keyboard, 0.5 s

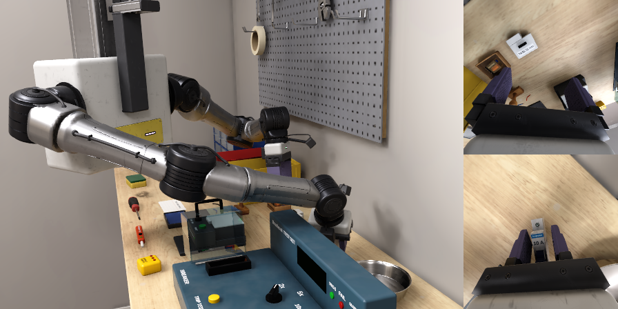R 232 491 1066, 20 88 43, 91 0 -42, 37. L 128 387 1329, 6 99 -14, -39 -11 -92, 94. Base. Camera 537, -1 23 97, 100 5 0

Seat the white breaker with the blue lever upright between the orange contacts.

R> r5 x37
